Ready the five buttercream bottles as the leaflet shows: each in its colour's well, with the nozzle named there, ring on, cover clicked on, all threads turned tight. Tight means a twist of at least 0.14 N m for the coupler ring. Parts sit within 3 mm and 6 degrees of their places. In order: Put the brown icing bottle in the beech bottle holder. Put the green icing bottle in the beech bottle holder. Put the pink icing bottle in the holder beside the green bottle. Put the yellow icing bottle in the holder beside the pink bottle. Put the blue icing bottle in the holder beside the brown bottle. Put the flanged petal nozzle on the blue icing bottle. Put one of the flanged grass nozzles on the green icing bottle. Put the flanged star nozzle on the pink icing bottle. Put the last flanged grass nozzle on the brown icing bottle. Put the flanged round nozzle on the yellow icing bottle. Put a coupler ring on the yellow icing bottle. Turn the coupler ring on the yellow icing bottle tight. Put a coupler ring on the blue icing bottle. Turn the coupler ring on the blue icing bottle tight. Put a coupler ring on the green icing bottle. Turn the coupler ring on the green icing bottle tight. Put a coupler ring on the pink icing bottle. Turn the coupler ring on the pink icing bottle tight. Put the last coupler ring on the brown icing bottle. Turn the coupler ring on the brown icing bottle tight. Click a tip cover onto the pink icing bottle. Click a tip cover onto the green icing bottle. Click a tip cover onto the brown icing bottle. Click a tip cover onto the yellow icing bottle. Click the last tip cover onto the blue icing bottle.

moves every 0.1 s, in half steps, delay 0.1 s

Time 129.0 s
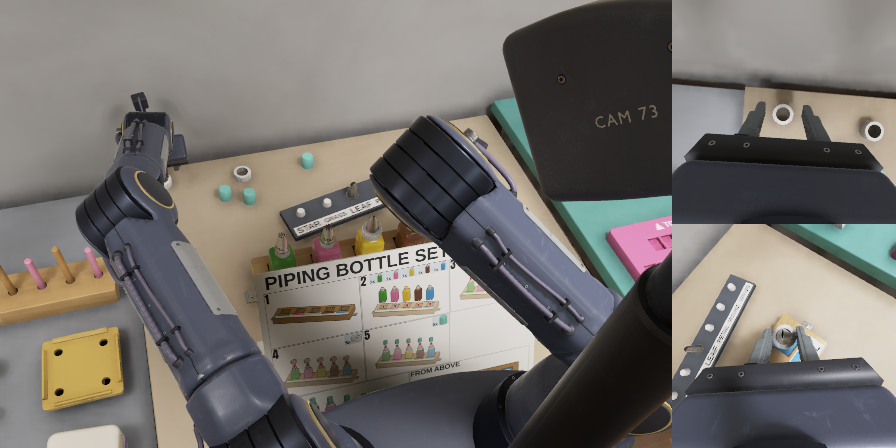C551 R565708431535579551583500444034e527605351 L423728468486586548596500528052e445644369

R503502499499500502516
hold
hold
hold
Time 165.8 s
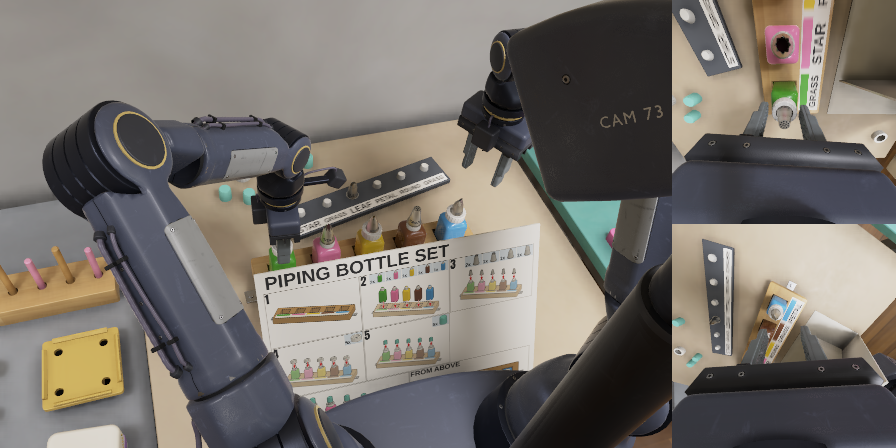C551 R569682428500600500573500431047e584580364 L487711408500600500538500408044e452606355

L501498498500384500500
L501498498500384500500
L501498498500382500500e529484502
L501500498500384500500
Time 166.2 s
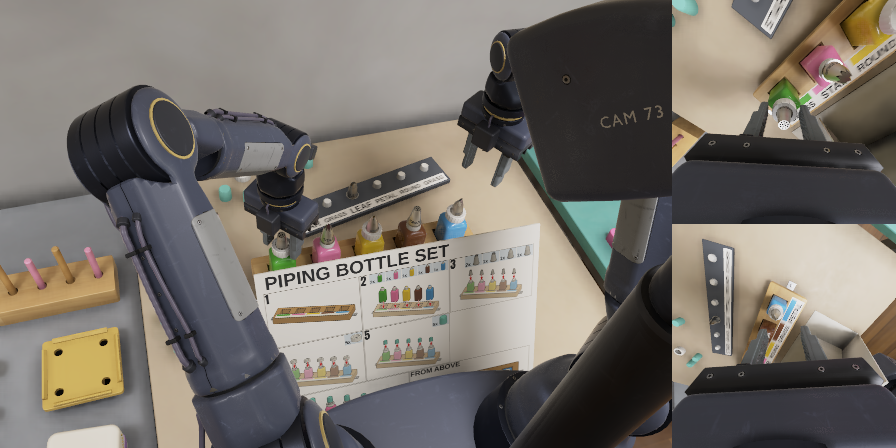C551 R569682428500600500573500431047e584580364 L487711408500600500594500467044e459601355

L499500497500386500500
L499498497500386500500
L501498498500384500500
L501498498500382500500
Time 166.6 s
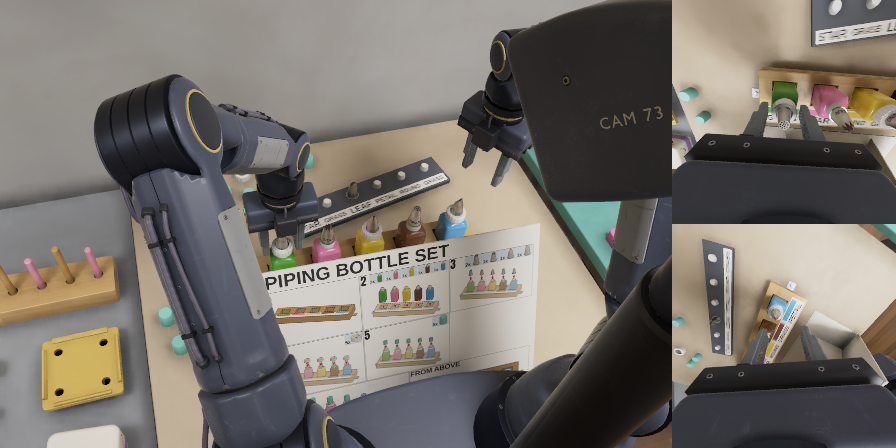C551 R569682428500600500573500431047e584580364 L487711408500600500589500546044e466598355

L501498498500382500500e535488503
L501498498500386500500
L499500497500384500500
L501500498500384500500
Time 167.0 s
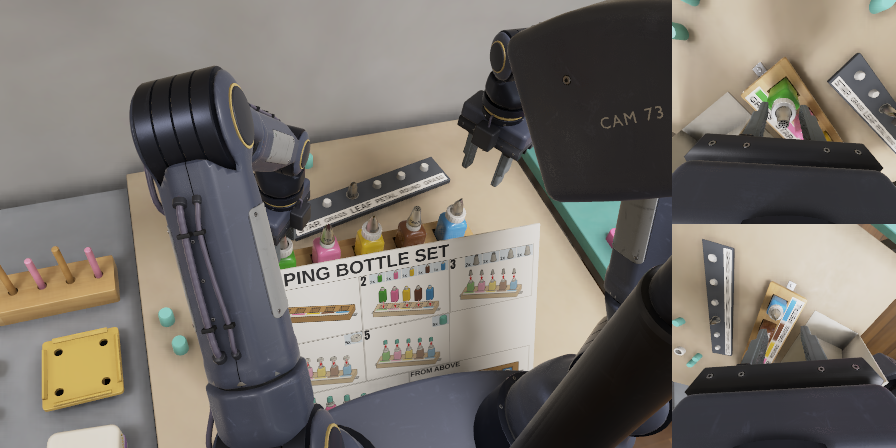C551 R569682428500600500573500431047e584580364 L487711408500600500525500597044e474595356

L501498498500382500500
L501498498500386500500
L499498497500384500500e539496503
L499498497499386502500
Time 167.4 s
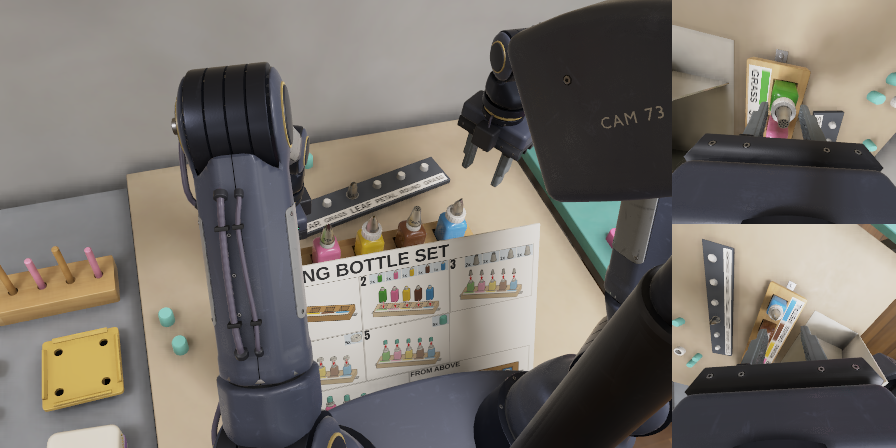C551 R569682428500600500573500431047e584580364 L487711408500600500444500583044e483593356

L499498497499394502500
L501498498502430501500
L500500500502470501500
hold
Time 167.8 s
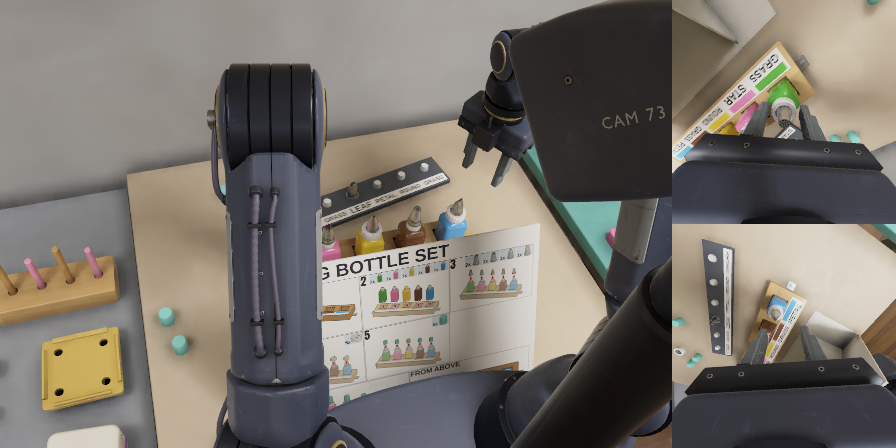C551 R569682428500600500573500431047e584580364 L487711408500600500410500544044e490593356

L499498497500502500460
L499498497500502500460
L499498497500500500460
L499500497500500500464
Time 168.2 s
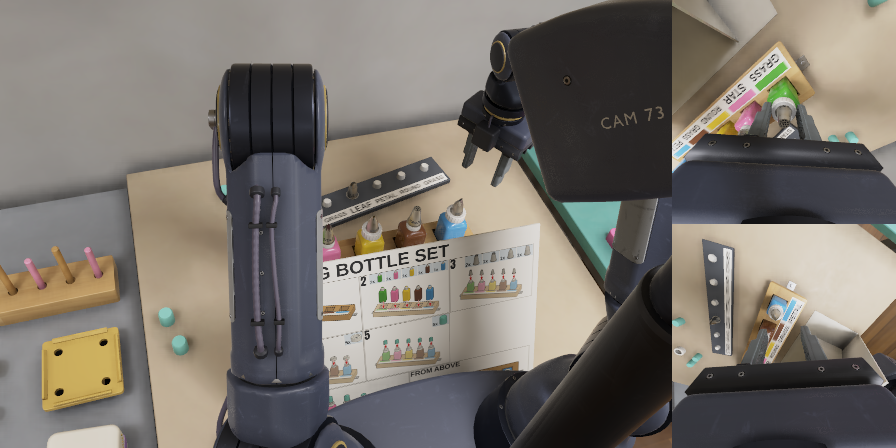C551 R569682428500600500573500431047e584580364 L487711408500600500411500545033e490593356

hold
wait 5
L499500497500546500500
L499500497500592500500
L499500497500616500500e445506500
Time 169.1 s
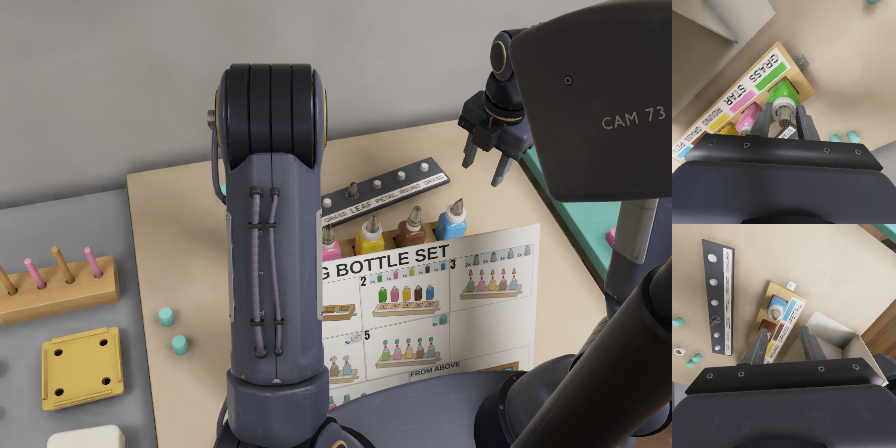C551 R569682428500600500573500431047e584580364 L487711408500600500422500562033e486593356

L499500497500616500500
L499500497500618500500
L499500497500618500500
L498500499500614500500
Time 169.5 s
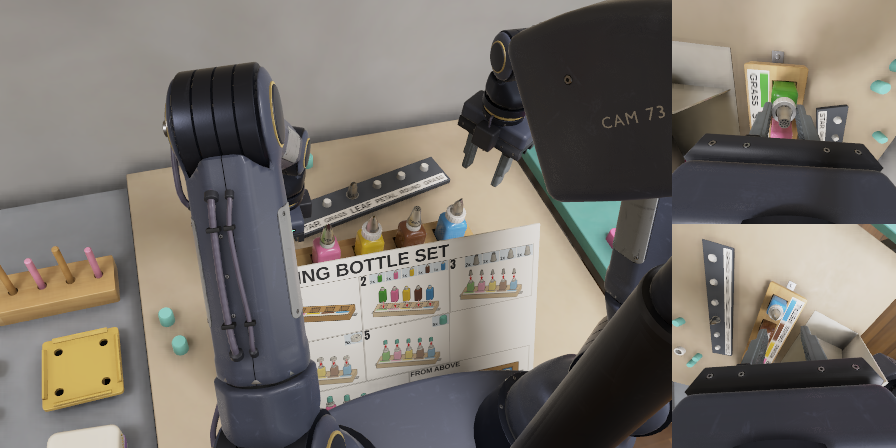C551 R569682428500600500573500431047e584580364 L487711408500600501504499600033e476594356

L498500499500616500500
L498500499500618500500
L498500499500616500500
L498500499499614502500
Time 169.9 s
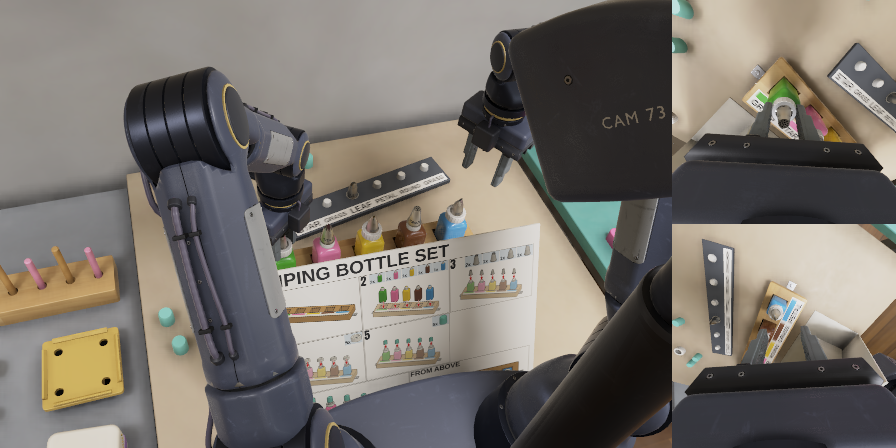C551 R569682428500600500573500431047e584580364 L487711408501600500570499571033e468597355

L498500499501616503500e461522501
L498500499502618501500
L498500499500614500500
L498500499500616500500
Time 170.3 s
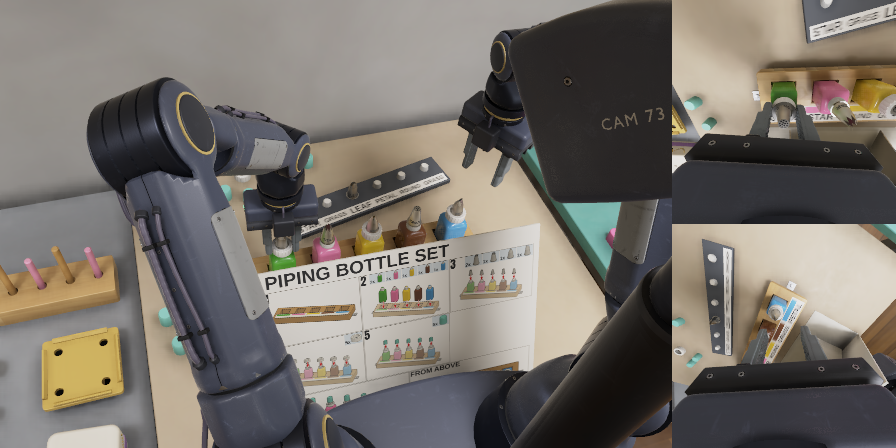C551 R569682428500600500573500431047e585580364 L487711408501600500599499487033e460601355

L498500499502618501500
L499500497502616501500
L501500498501618503500
L500500500501618503500
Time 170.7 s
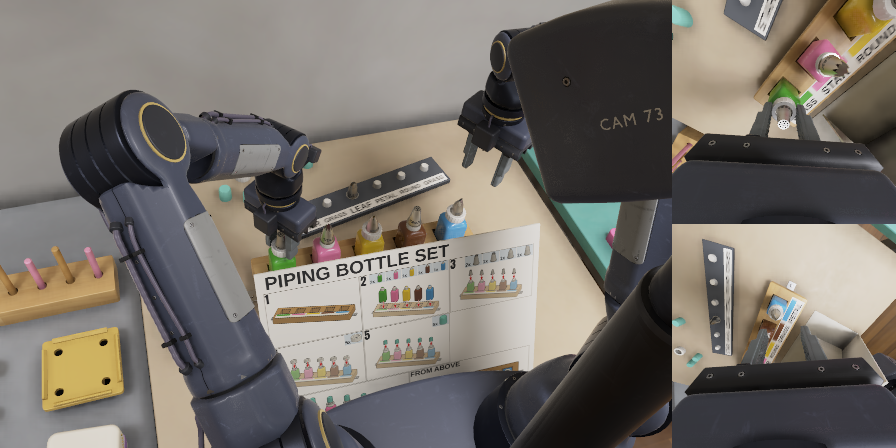C551 R569682428500600500573500431047e585580364 L487711408501600500565499424033e454605355

L500500500502618501500e470528502
L498500499500616500500
L500500500502618501500
L501500498502616501500
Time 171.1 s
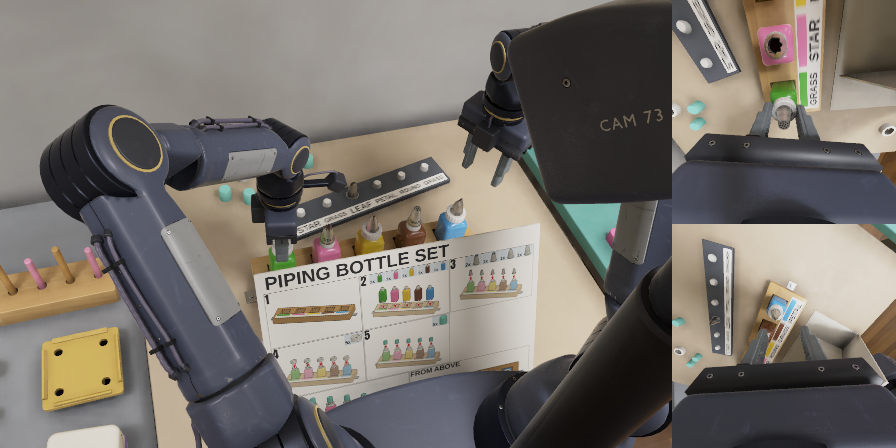C551 R569682428500600500573500431047e585580364 L487711408500600499486499401034e448610355

L501500498502616501500
L501500498500616500500e476528503
L501500498500608500511
L500500500500572500500
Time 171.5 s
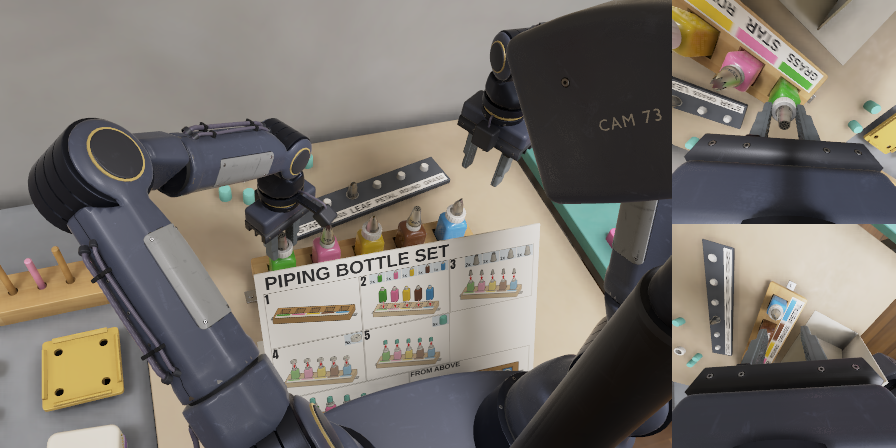C551 R569682428500600500573500431047e584580364 L487711408500600499413500451033e443615355

hold
hold
L502498496500492500500
L502498496500454500500
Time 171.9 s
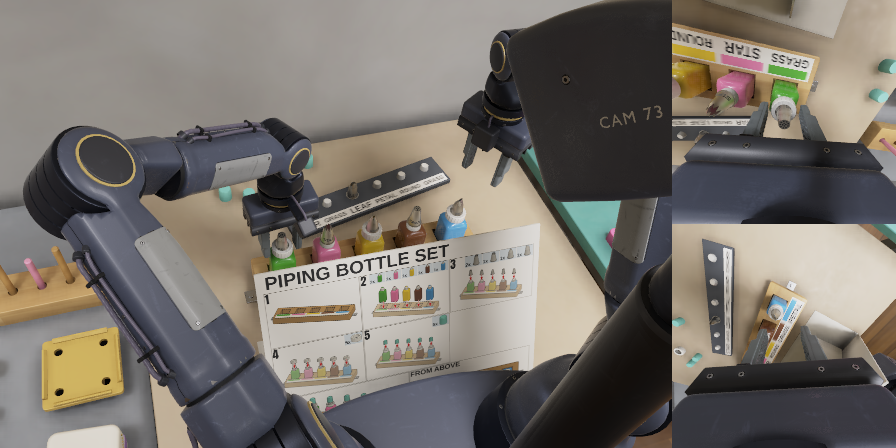C551 R569682428500600500573500431047e584580364 L487711408500600499408500460044e443616355

L501498498502412501500
L501498498502388501500e518480501
L501498498500384500500
L499500497500382500500
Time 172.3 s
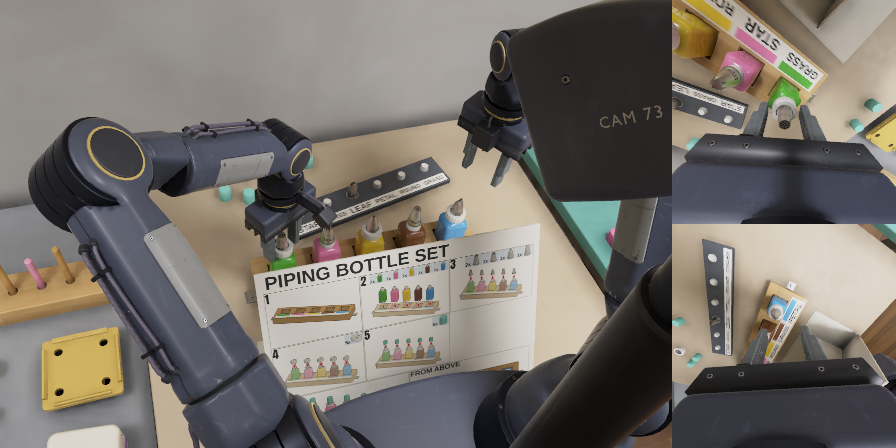C551 R569682428500600500573500431047e584580364 L487711408500600500448500415044e446612355

L501498498500384500500
L501498498500380500500
L501498498500382500500
L501498498500384500500e525482500
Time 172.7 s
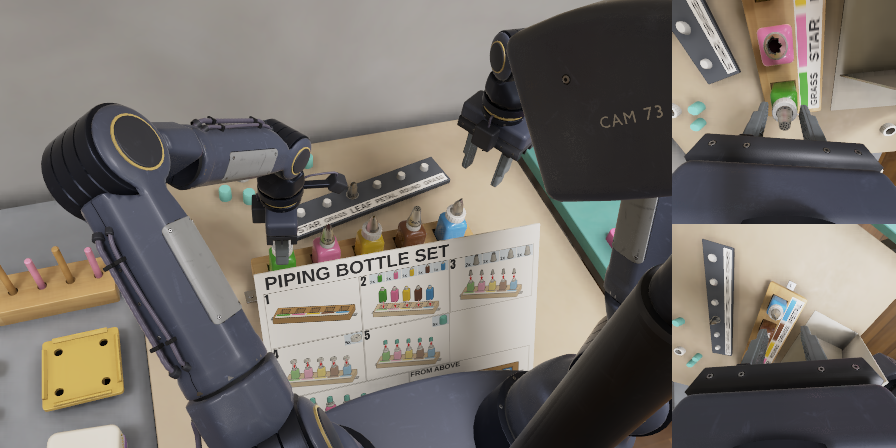C551 R569682428500600500573500431047e584580364 L487711408500600500528500404044e452606355

L501498498500382500500
L501498498500382500500
L501498498500384500500
L501500498500384500500
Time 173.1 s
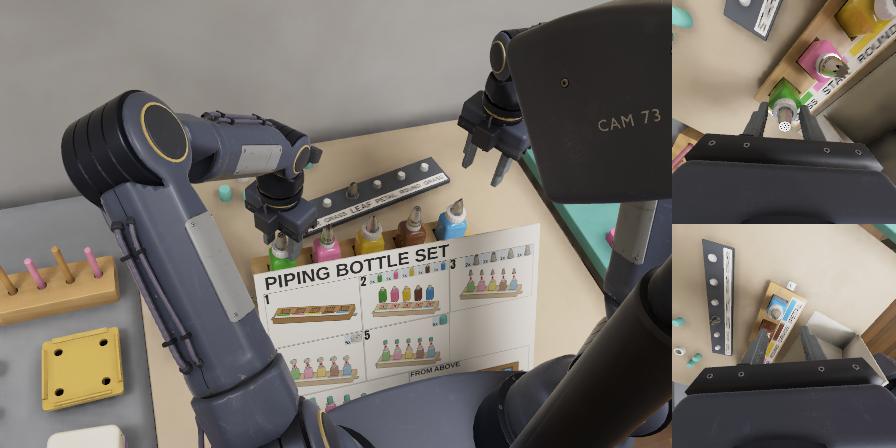C551 R569682428500600500573500431047e585580364 L487711408500600500590500456044e458602355

L499498497500382500500
L499498497500382500500e530484503
L501498498500382500500
L501500498500382500500
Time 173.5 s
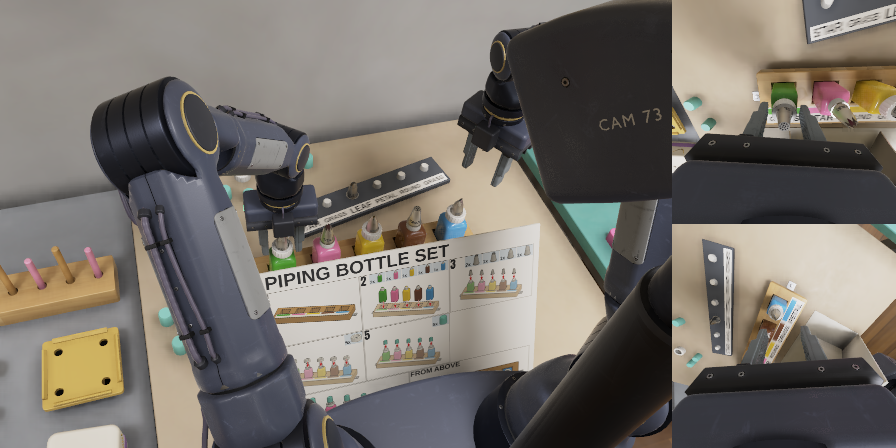C551 R569682428500600500573500431047e584580364 L487711408501600500593499537044e465598356

L501498498500384500500
L499498497499384502500
L499498497500382500500e538490502
L501500498500384500500
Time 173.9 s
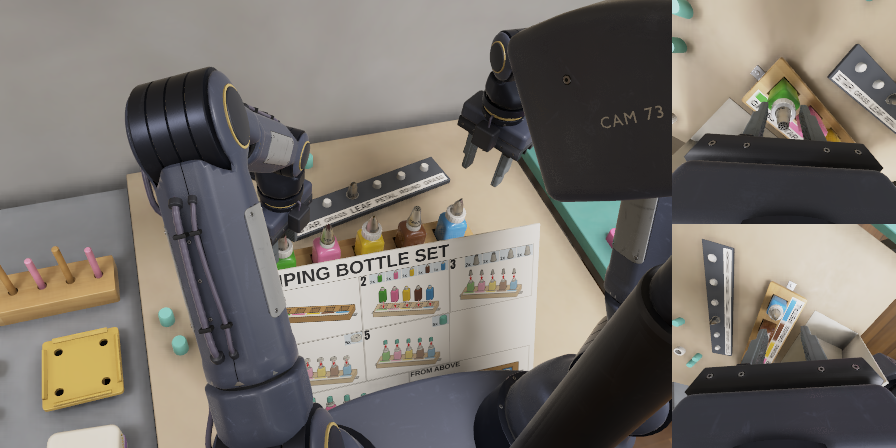C551 R569682428500600500573500431047e584580364 L487711408500600500534500594044e474595356

L499500497500386500500
L501498498500386500500
L501498498500386500500
L501498498499384502500e541496504
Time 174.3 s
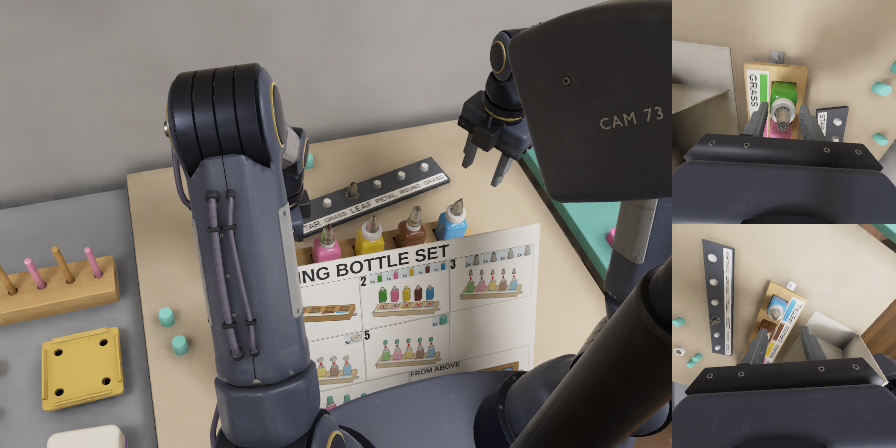C551 R569682428500600500573500431047e585580364 L487711408500600500454500589044e483594356

L499498497499390502500
L499498497502428501500
hold
L499500497500496500500
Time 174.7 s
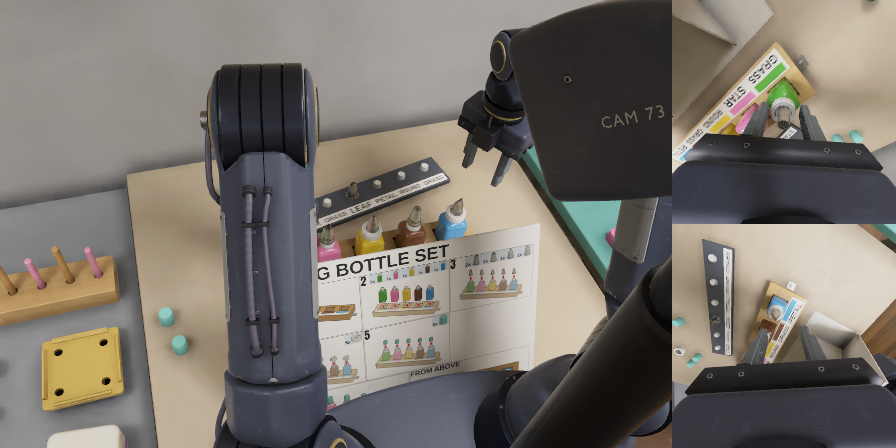C551 R569682428500600500573500431047e584580364 L487711408500600500411500545044e488593357

L500500500500500500460
L500500500500500500460
L501498498500502500460
hold
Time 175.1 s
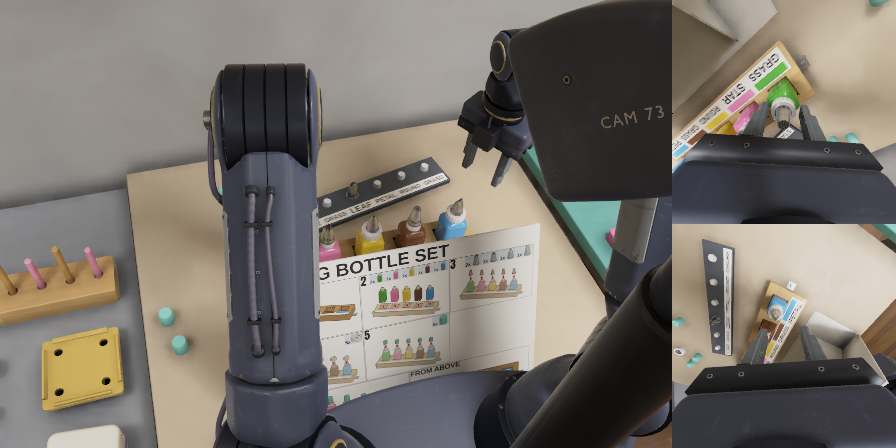C551 R569682428500600500573500431047e584580364 L487711408500600500410500544039e488593357

L499498497500500500465
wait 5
L499498497
hold
hold
L499498497500544500500
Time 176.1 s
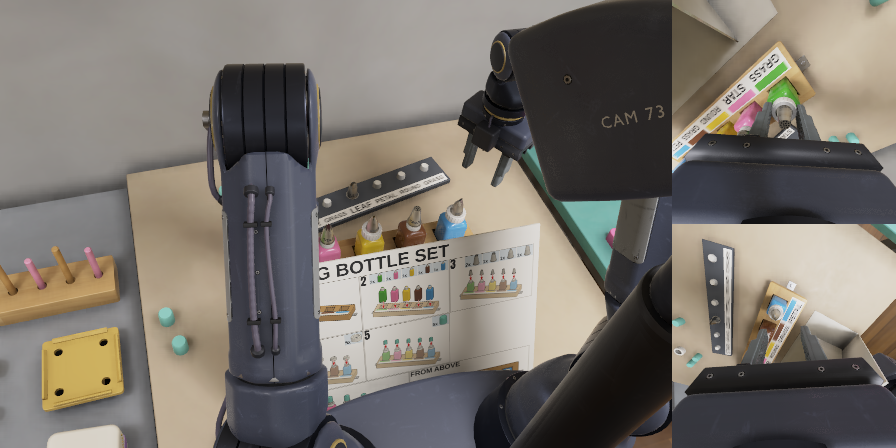C551 R569682428500600500573500431047e584580364 L487711408500600500411500545034e488593357

L499498497500586500500
L499498497500606500500
L499498497500606500500
L499498497500608500500
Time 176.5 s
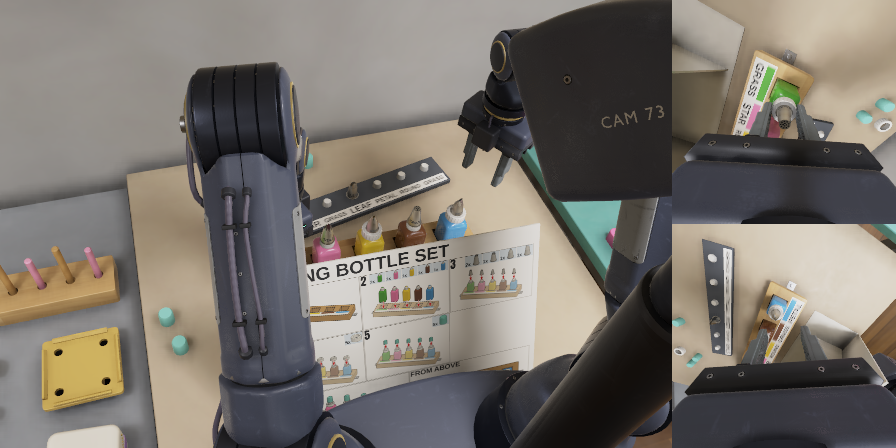C551 R569682428500600500573500431047e584580364 L487711408500600500467500594034e481594356

L499498497500606500500
L499498497500608500500e455512499
L499498497500606500500
L499498497500606500500
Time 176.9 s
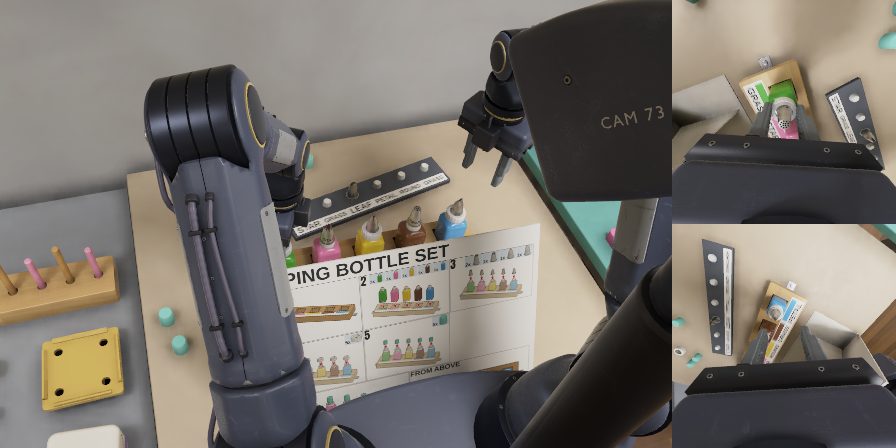C551 R569682428500600500573500431047e585580364 L487711408500600500542500591034e472596356

L499500497500606500500
L500500496500610500500
L499500497500610500500
L499498497499608502500e462520502
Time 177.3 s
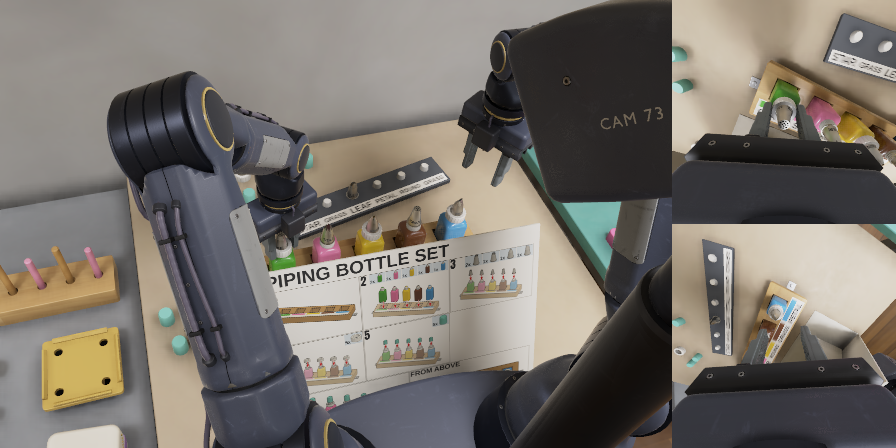C551 R569682428500600500573500431047e585580364 L487712408501600500594499535034e465598355

L499498497499610502500
L497498496500606500500
L497500496500608500500
L499500497499608502500
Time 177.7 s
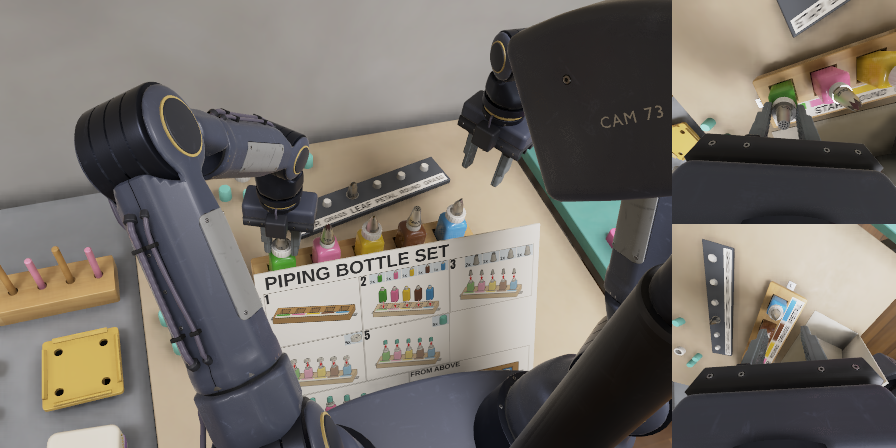C551 R569682428500600500573500431047e585580364 L487712408501600500595499470034e458602355

L499500497501610503500
L498498499502608501500
L498498499500608500500
L500498500500610500500e471528503
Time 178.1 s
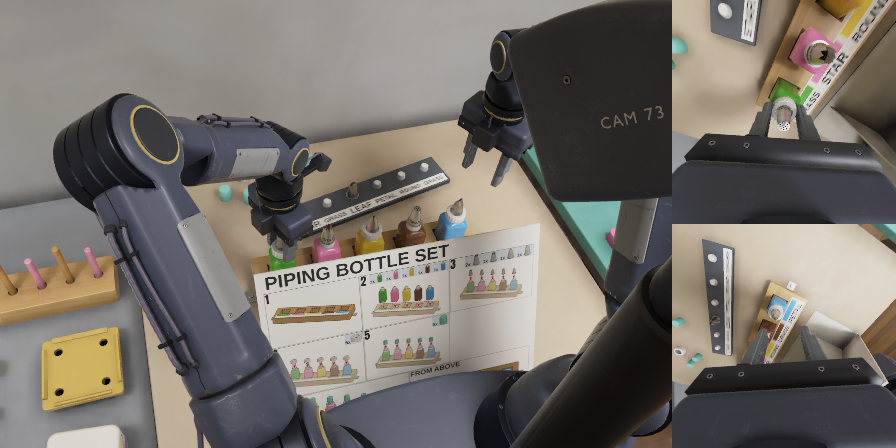C551 R569682428500600500573500431047e585580364 L487712408501600500547499412034e452606355

L501498498502608501500
L501498498502608501500
L501498498500610500500
L501500498500608500500
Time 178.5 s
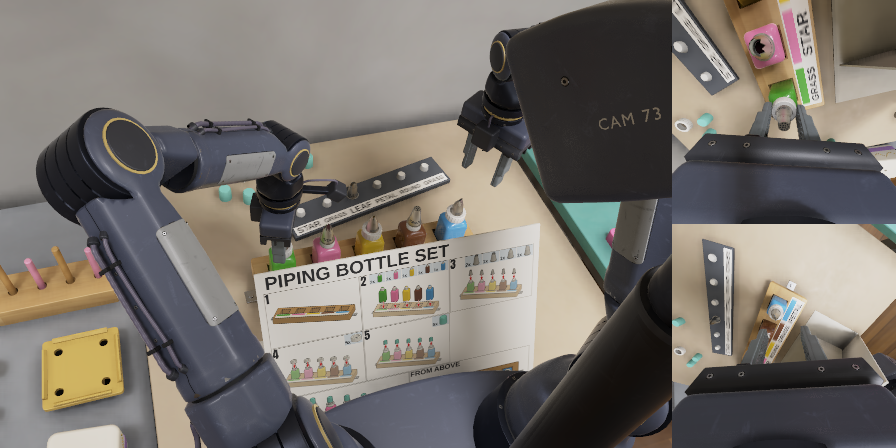C551 R569682428500600500573500431047e585580364 L487712408500600500472500404034e447611355

L501500498500604500500e475526500
L499500497500580500500
L499500497500554500500
L499500497500528500500
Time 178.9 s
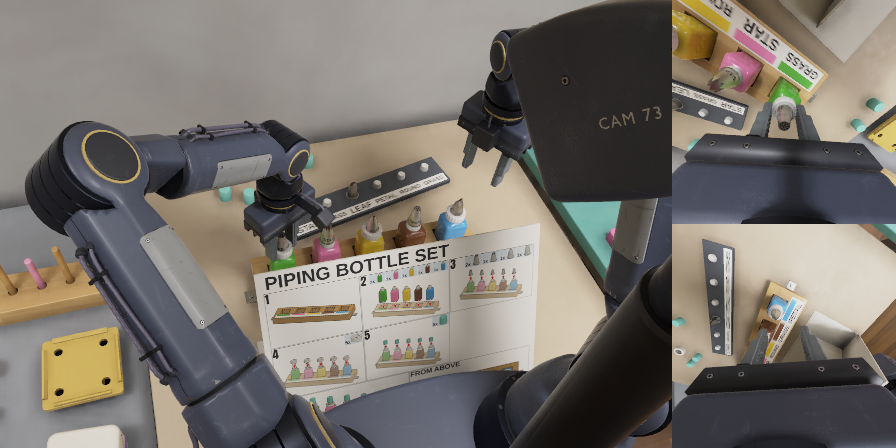C551 R569682428500600500573500431047e585580364 L487712408500600500423500437034e444615355

hold
hold
L500498496499502502513
hold
hold
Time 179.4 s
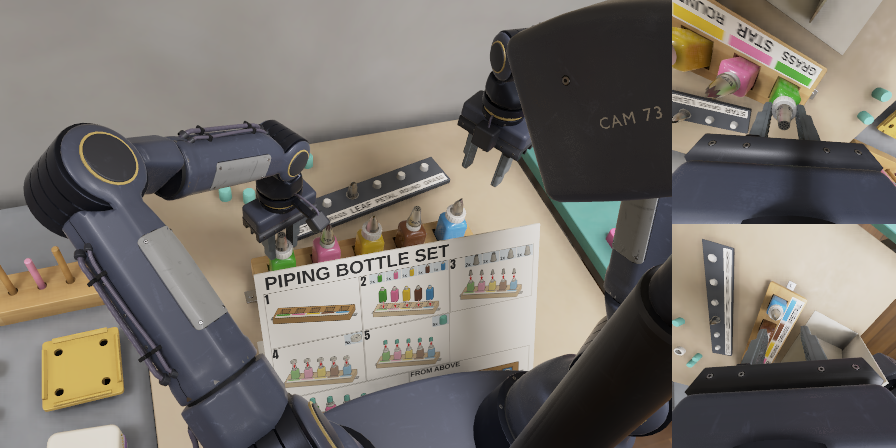C551 R569682428500600500573500431047e585580364 L487712408500600500422500438033e444615355

hold
hold
hold
hold
L501500498
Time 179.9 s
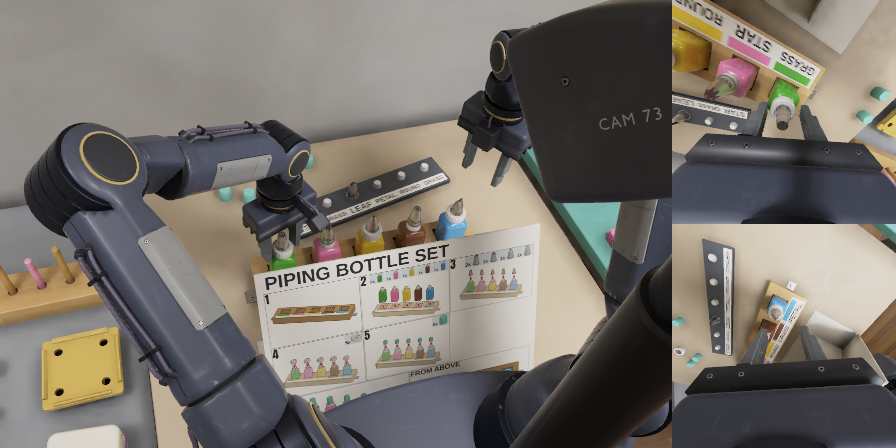C551 R569682428500600500573500431047e585580364 L487712408500600500421500439047e444615355

hold
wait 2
L501470498500500500505
L499442497500498500500
L497426494500486500500
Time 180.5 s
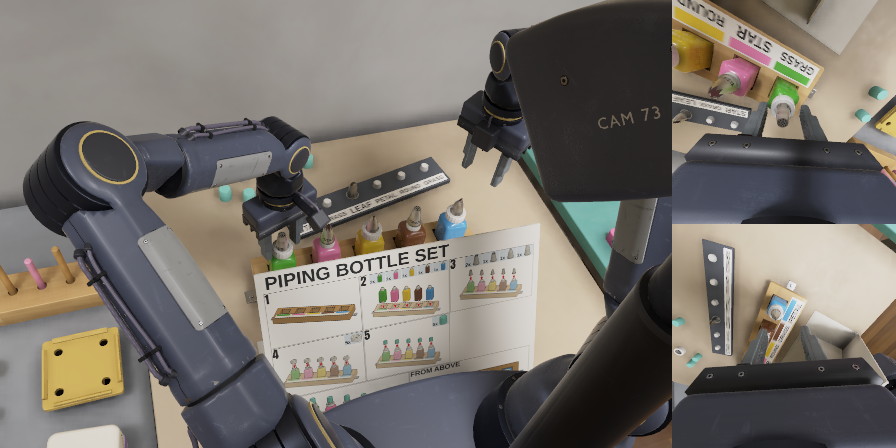C551 R569682428500600500573500431047e585580364 L487706408500600500421500438047e444612353

L493432487500470500500
L485448481500444500500
L478470472500422500500e499466463
L474484468500410500500
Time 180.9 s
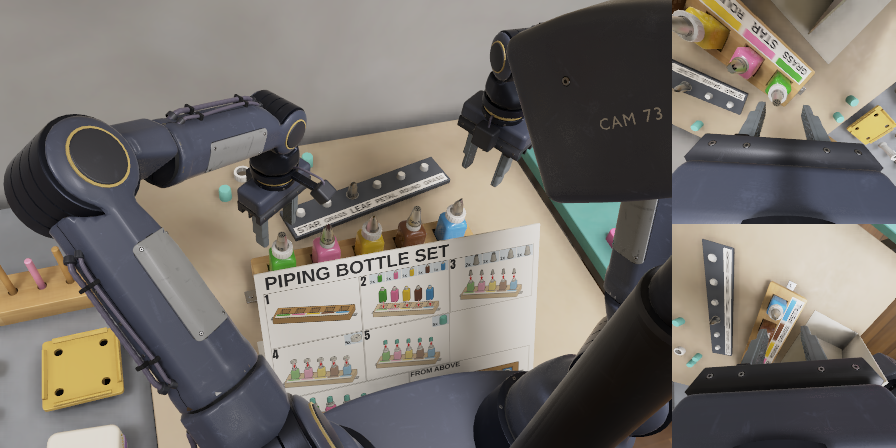C551 R569682428500600500573500431047e585580364 L483696404500600500456500410052e445603346

L472490467500408500500
L472492467500404500500
L472492467500402500500
L472492467500402500500
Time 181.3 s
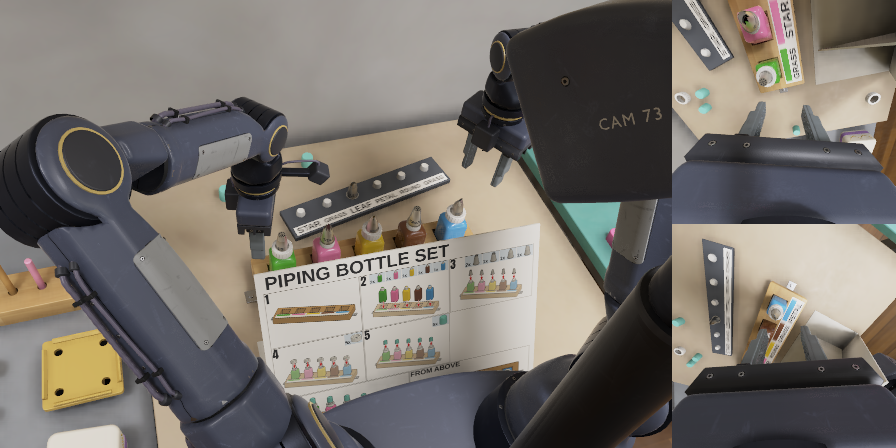C551 R569682428500600500573500431047e584580364 L477694397500600500523500403052e447596338

L472494467500404500500
L472494467500402500500
L472492467500402500500
L472492467500402500500e509480466
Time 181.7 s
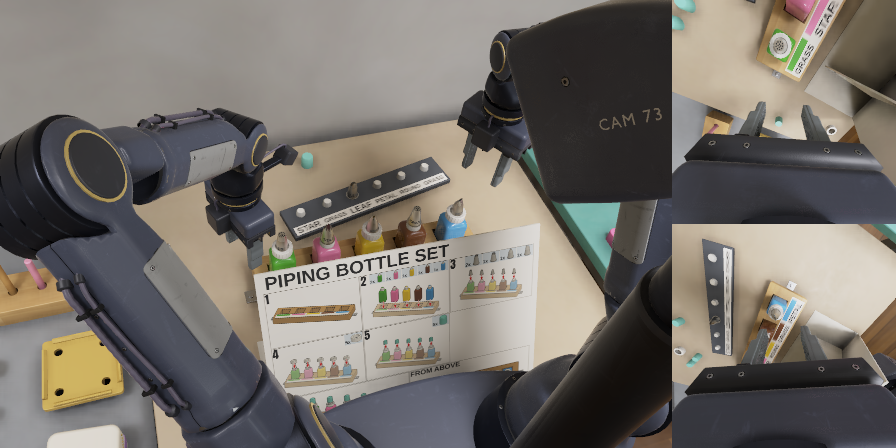C551 R569682428500600500573500431047e584580364 L472693392500600500575500433052e450590331

L473494465500404500500e508482468
L474496468500408500500
L476496469500412500500
L475498471500414500500
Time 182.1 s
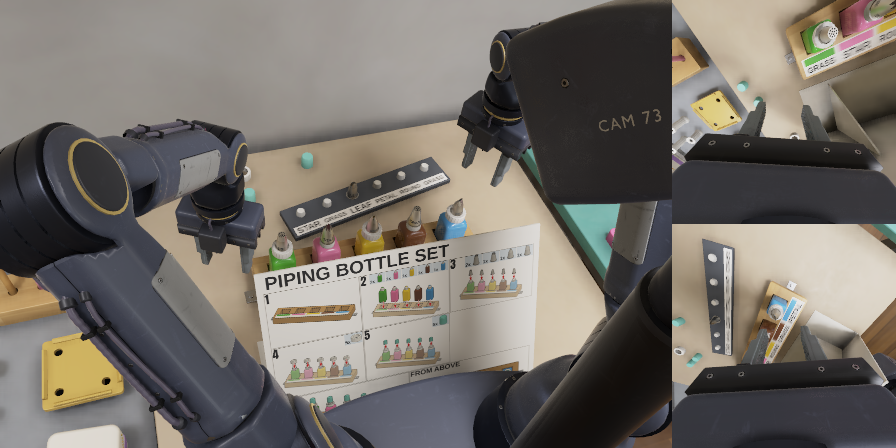C551 R569682428500600500573500431047e584580364 L467692385500600500600500493052e452586324

L477502472500420500500
L480506478500434500500
L487510482500452500500
L494508490500474500500
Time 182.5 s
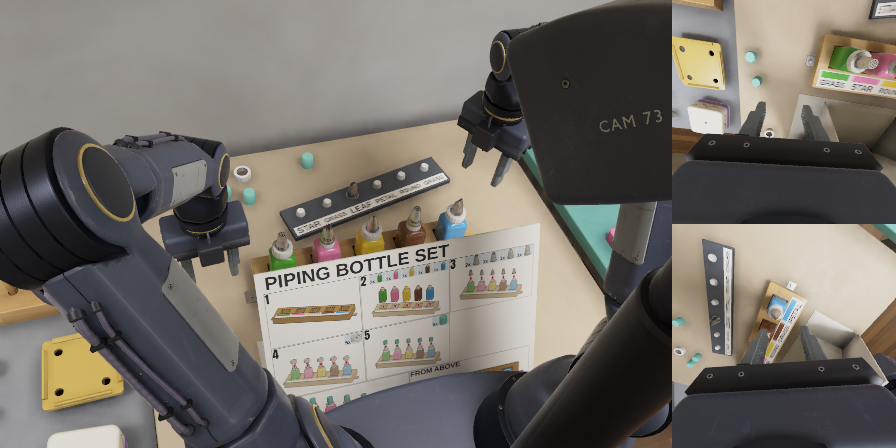C551 R569682428500600500573500431047e584580364 L463694381500600500592500540052e454584321

L498502495500490500500
L501500498
hold
B500499500
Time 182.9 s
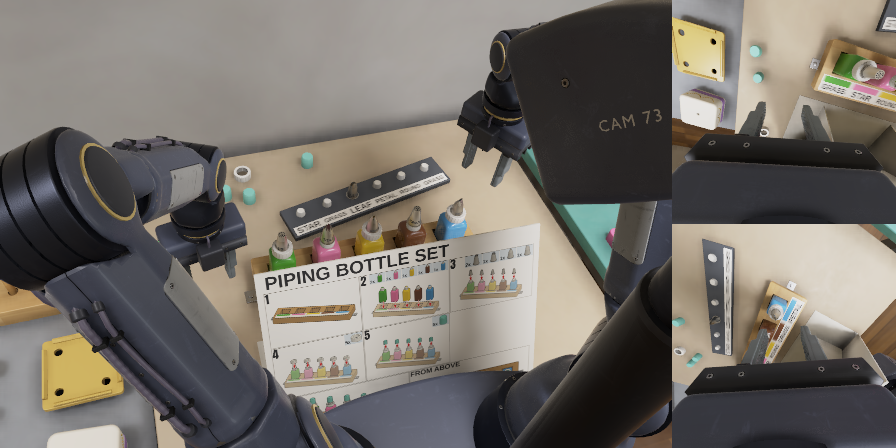C551 R569682428500600500573500431047e584580364 L462694380500600500590500544052e454584321

B501491500
L501498498 B501476500
B502459500
B502450500
